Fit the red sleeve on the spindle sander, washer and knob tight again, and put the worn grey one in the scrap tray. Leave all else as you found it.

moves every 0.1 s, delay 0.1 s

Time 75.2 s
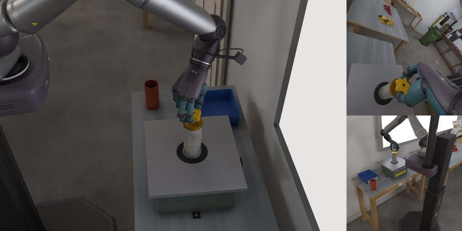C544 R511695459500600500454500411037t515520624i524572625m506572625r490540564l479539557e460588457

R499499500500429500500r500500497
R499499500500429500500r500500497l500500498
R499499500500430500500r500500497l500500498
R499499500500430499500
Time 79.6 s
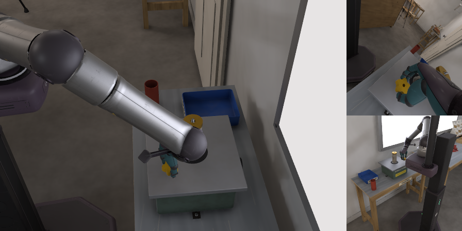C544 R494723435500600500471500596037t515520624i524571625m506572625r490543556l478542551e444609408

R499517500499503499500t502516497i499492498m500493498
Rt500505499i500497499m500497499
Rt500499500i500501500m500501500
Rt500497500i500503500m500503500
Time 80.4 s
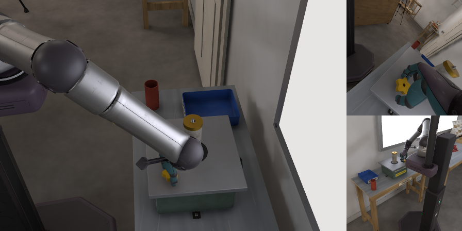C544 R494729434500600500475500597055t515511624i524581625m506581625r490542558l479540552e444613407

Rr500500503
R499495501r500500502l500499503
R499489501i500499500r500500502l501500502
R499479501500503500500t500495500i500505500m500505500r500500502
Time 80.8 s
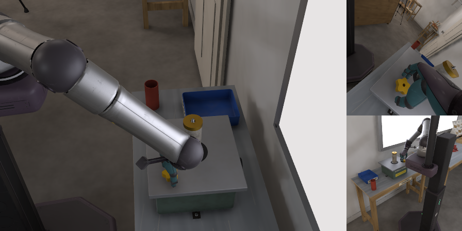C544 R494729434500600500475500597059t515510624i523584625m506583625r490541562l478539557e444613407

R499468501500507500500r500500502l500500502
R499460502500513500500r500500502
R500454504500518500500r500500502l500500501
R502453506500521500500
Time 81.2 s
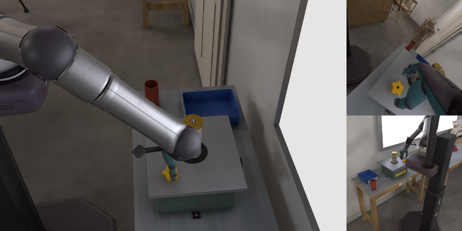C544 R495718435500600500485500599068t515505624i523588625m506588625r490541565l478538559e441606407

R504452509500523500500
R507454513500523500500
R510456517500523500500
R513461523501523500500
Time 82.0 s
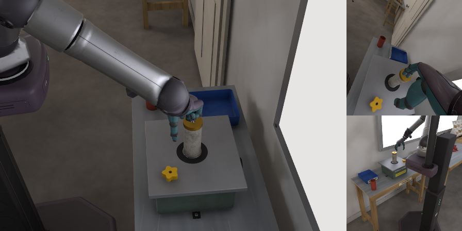C544 R503692447500600500537500593068t515505624i523588625m506588625r490541566l479539559e430583414

R522508536500522500500
R518515529500518500500
R510519519500512499500
R504520509500507499500t500506500i500495500m500495500
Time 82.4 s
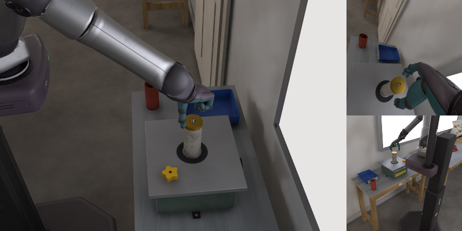C544 R510695458499600500558501582068t515505624i523588625m506588625r490541566l479539559e435581421

R500519503
R499515501t500505500i500495500m500495500
R499509500t500505500i500495500m500495500
Ri500495500m500495500
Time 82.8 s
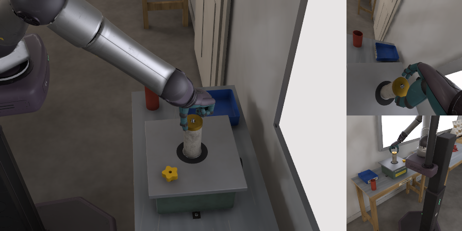C544 R511701460500600500561500579057t515511624i523583625m506583625r490541566l479539559e439585420

Rt500499500i500495500m500495500
Ri500495500m500495500
Ri500495500m500499500
Ri500495500m500501500
Rt500505500i500499500m500498500
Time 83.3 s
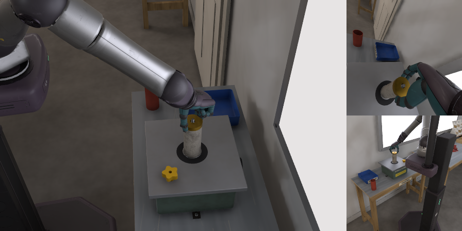C544 R511702460500600500561500579052t515510624i523576625m506577625r490541566l479539559e439585420

Rt501512499i500496499m500494498r500500498l500501498
Rt501518498i499493499m500491498r500500497l501500497
R499499500t501518498i499491499l501501497
Rt501518498i499489498m500490498r500500497l501501497
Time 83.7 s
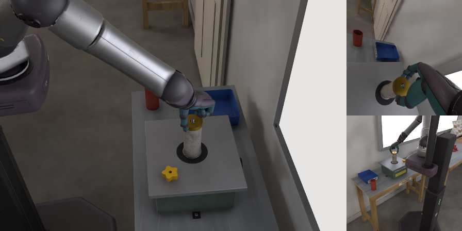C544 R511702460500600500561500579048t515513624i524576625m506576625r490541563l479539557e439585419

R499499499r500500497
Rr500500497l500500498
Rr500500497l500500498
hold
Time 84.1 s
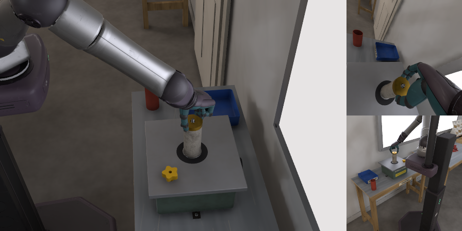C544 R511702460500600500561500579047t515513624i524575625m506575625r490541560l479540554e439585419

Rr500501497l500501498
R499498500
R499493500
R499486500r499501499l500501499
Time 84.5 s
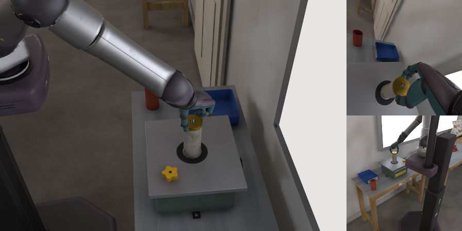C544 R511701460500600500561500579047t515513624i524575625m506575625r490542557l479541552e439585419

R498478500
R498474501
R495471504500504500500
R492473508500508500500
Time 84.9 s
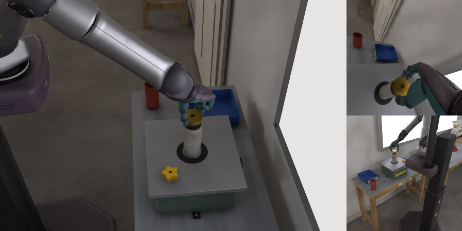C544 R511696459500600500561500579047t515513624i524575625m506575625r490542556l478542551e436581421

R483486517500514500500
R475503525500518500500
R470521530500521500500
R469533530500523500500
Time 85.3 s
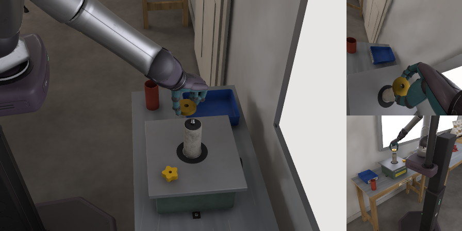C544 R506691465500600500573500568047t515513624i524575625m506575625r490542556l478542551e432574425

R470541529500524500500
R472545526500524500500e522541476
R475548523500524500500e527554473
R478550520500524500500
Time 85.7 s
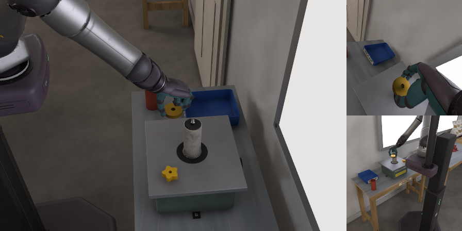C544 R496705475500600500589500546047t515513624i524575625m506575625r490542556l478542551e436581421

R482552516500524499500
R486551513499523499500
R491544508499518499500e526562494
R494534504499512500500
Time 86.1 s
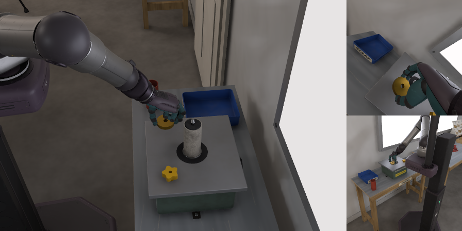C544 R491723480500600500598500520047t515513624i524575625m506575625r490542556l478542551e447603414

R497524501500507500500
R498517500t500514498i499493499m500494498
R499510500t500505500i500498500m500498500
R499504500t500499500i500501500m500501500
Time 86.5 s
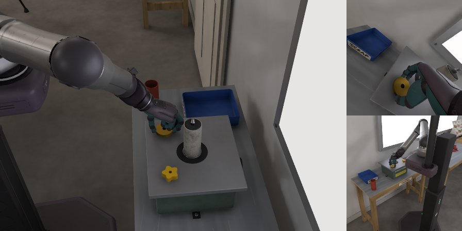C544 R490731481500600500599500512048t515512624i524575625m506575625r490542556l478542551e451616413

Rt500497500i500504500m500503500
R500501500t500496500i500506500m500506500
Rt500490500i500515500m500515500r500500503l500498504
Rt500490500i500516500m500516500r500499504l500499503
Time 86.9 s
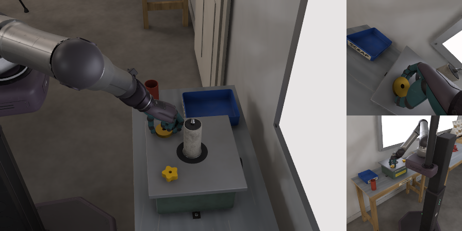C544 R490731481500600500599500512055t515509624i524579625m506579625r490542556l478542551e452617413

Ri500514500m500514500r500498507l501498505
Rt500502500i499507499l500500503
R499496500t500501500i500501500m501503501r500499505l501499505
R499490500t501506501i500494501m500495501r500500502l501500502
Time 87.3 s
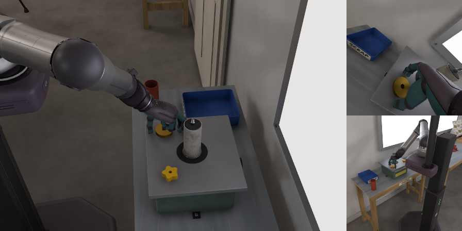C544 R490731481500600500599500512077t515501624i523595625m506593625r490540564l478540557e452617413

R500477499t501511501i500491501m500491500r500501498l501500499e494477503
R500462498500501500500t501512500i500492500m500491499r500500497e488462503
R503450495500502500500t500499499i500498499m500499500r500500502l500499502e482448506
R507442492500503500500t499498499i500499499m500499500r500500503l500499502e476437511
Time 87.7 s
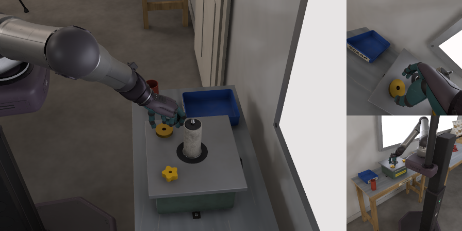C544 R491723480500600500599500511057t516512625i523585626m506584625r490540563l479540557e450611414

R513439487500503500500t499495499i500501500m500502500r500500502l500500502e469431515
R518440481500503500500m500501500e465432519
R525446474500504500500e465440521
R531455467500504500500
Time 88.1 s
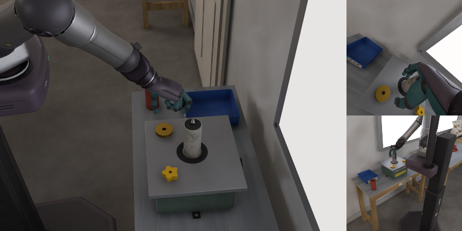C544 R495704475500600500600500508064t515507624i524587625m506586625r490540566l479539559e441589418

R536470463500504500500
R537487461500503500500
R531504468
R520517478500502500500e511520487
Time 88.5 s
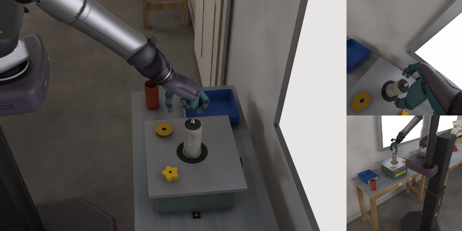C544 R507695463500600500600500503065t515507624i524587625m506586625r490540566l479539559e433576425

R509524489e513529480
R503526495e512531479
R500524498t500507500i500495500m500495500e511528482
R499521500e509524486
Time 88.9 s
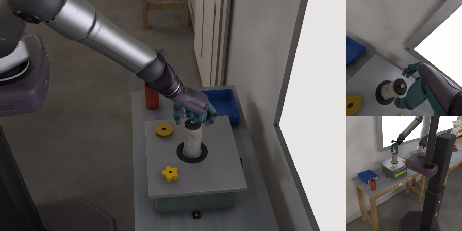C544 R511703459499600500600501502064t515507624i524586625m506586625r490540566l479539559e437583420

R499516501500500499500i500495500m500495500e507518490
Rt500505500i500495500m500495500e504511494
Ri500495500m500495500
Rt500504500i500495500m500495500
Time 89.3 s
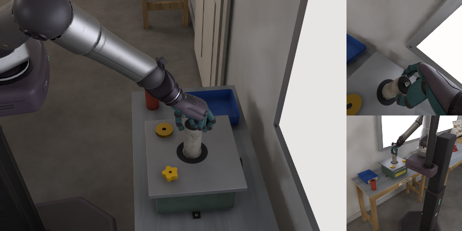C544 R511708459500600500600500502050t515514624i524579625m506579625r490540566l479539559e440590416

Rt500499500i500499500m500501500
Rt500504500i500499500m500499500
Rt501510499i500497499m500496499r500500497l500500498
Rt501514498i499494499m500494498l501500497
R499499500m500494499r500500497
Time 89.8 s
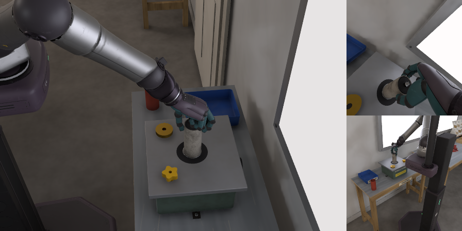C544 R511708459500600500600500502047t515516624i524577625m506578625r490540564l478539558e440590416

R499493500i499493500m500493499r500500497l501501497
R499485500
R499474500r500500497l500500498
R498464500t500513499r500501497l500500498
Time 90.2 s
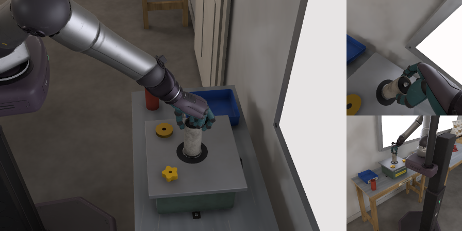C544 R511705459500600500600500502045t515516624i523577626m506577625r490540561l479540555e439588417

R498454500e479453534
R498448500i500494499r500501498l500501498e475448544
R499444501e471449549
R500443501t501513498r500501498e467460534
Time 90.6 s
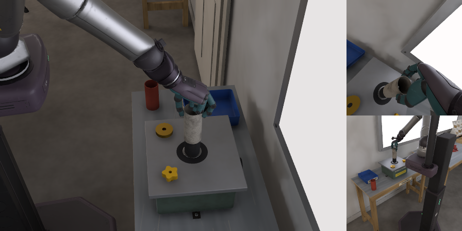C544 R511690459500600500600500502045t515516625i524576626m506577625r490541558l478541552e433574427

R501444503e466474512
R500449506500499500500l500501499e469486496
R502465518500497501500r499501499e484494496
R505483533500495501500e502499504
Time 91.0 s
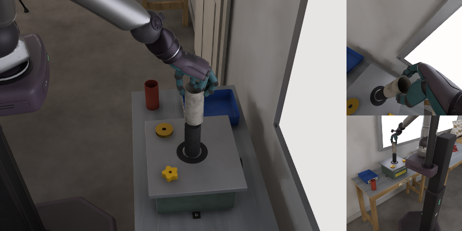C544 R511674460501600499600499502045t515516624i524576626m506577625r490542556l478541551e422563434

R508503548500493501500e521504514
R511516556500492500500
R511526559500492500500e540510529
R511531559501492500500e543514532
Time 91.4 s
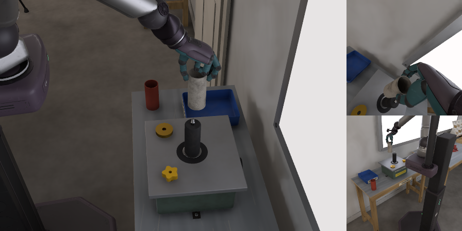C544 R515673476500600499599500510045t515516624i524576626m506577625r490543556l478542551e426564437

R510534558500492500500e544519531
R510536557500492499500e544525527
R510538556500491499500
R510539555500491499500
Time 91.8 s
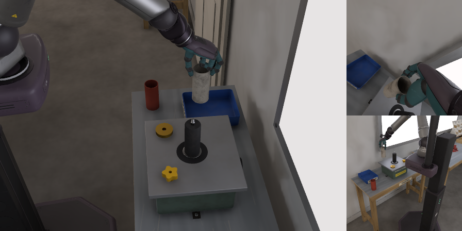C544 R519685495500600499598500520045t515516624i524576626m506577625r490543556l478542551e441570447

R510540554500492499500
R510541553500492500500
R510542552501492500500
R510543551501492500500e535547525
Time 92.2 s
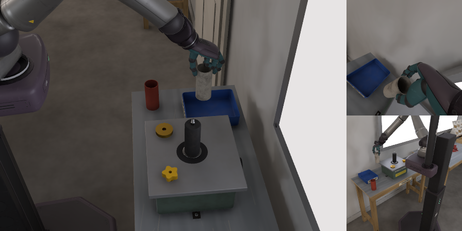C544 R522699513500600499596501529045t515516624i524576626m506577625r490543556l478542551e455582455

R509544550501492499500e532549526
R509545549500492499500e528550528
R508546545500492499500
R507546540500492499500
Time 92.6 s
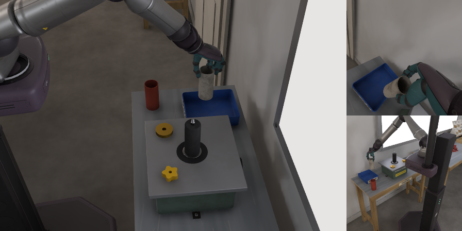C544 R526714530500600500592500538045t515516624i524576626m506577625r490543556l478542551e466597464

R505539528500494499500
R503529517500495499500
R502516507
hold
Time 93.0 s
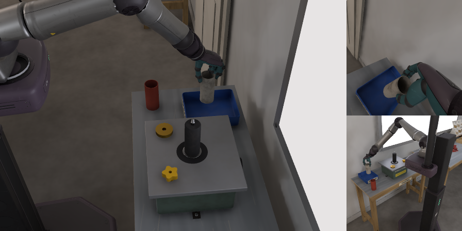C544 R528726540500600499590500544045t515516624i524576626m506577625r490543556l478542551e471611473

R500501500501500500500
hold
R499499499
hold
hold
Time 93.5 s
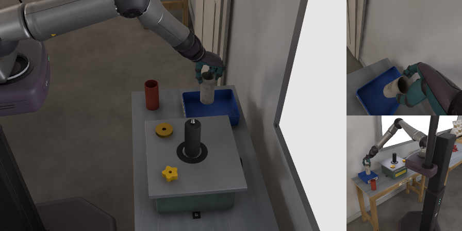C544 R528728541500600500589500545045t515516624i524576626m506577625r490543556l478542551e471613473

hold
R499499498
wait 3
R499506499
R499515499
R499529499e506527500
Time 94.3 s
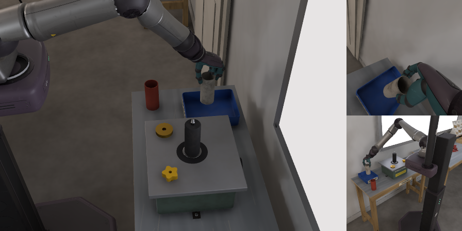C544 R528728540500600500589500545045t515516624i524576626m506577625r490543556l478542551e471613473

R500537499e507536499
R499537499
R499530498
R499522499
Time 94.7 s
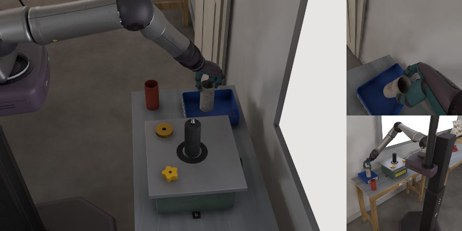C544 R528739540500600500589500545045t515516624i524576626m506577625r490543556l478542551e474623473

R499516499t501510498i499495499m500496499
Rt500503500i500498500m500498500
Rt500499500i500501500m500501500
Rt500497500i500504500m500504500
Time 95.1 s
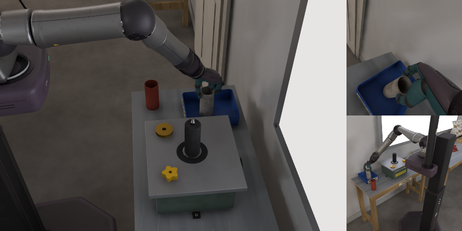C544 R528745540500600500589500545046t515515624i524576625m506577625r490543556l478542551e474628473

Rt500496500i500506500m500505500
Rt500491500i500509500m500509500r500500503l501498502
Rt500494500m500506500r500499504l500499503
Ri500503500r500498507l501498506
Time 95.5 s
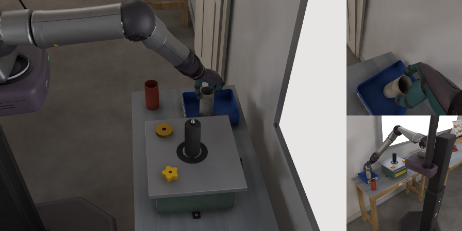C544 R528746540500600500589500545058t515510624i524583626m506583625r490542557l478541551e474629473

Rr500500504
R499495499r500500503l500500502
R499488499r500500502l500500502
R498481499r500500502
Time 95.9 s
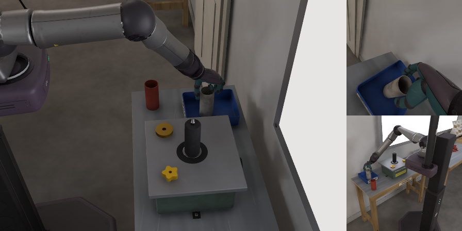C544 R528746540500600500589500545065t515507624i524586626m506586625r490541563l478539557e474629473

R497476499r500500502
R491474501500498500500l501500501e498480496
R478477504500496500500r500499501
R462481508500494500500
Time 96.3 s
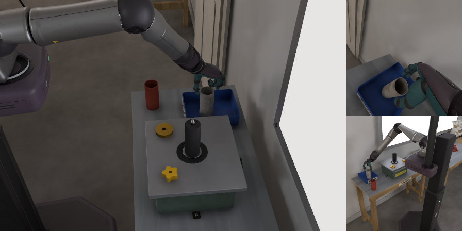C544 R527739540500600500589500545065t515507624i524586626m506586625r490541565l478539559e473622473

R448484512500492500500
R440487514500491500500e498490490
R437489515500490500500e499495492
R435493516500489500500e499497496
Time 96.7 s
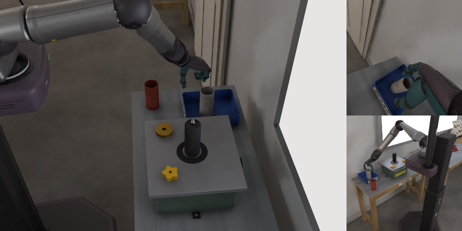C544 R513733544500600500585500552065t515507624i524586626m506586625r490540566l479539559e473617469

R434495516500489500500e500501499
R435498516500490501500e501505503
R437501515500491501500
R447506512500492501500
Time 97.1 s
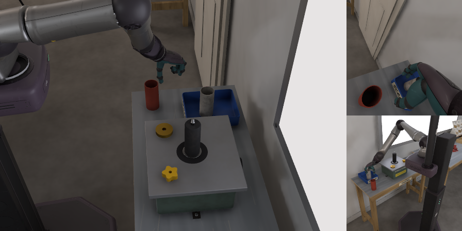C544 R491731550501600500578500562065t515507624i524586626m506586625r490540566l479539559e473617467

R462510508500493500500
R478509505
R489506502
hold
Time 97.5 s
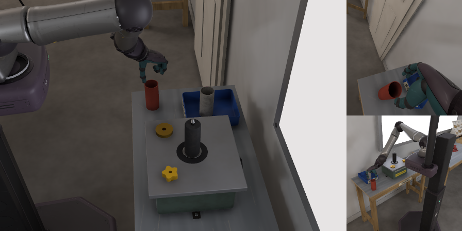C544 R477734553500600499573500568065t515507624i524586626m506586625r490540566l479539559e473621470

hold
hold
R500506496
R500513495
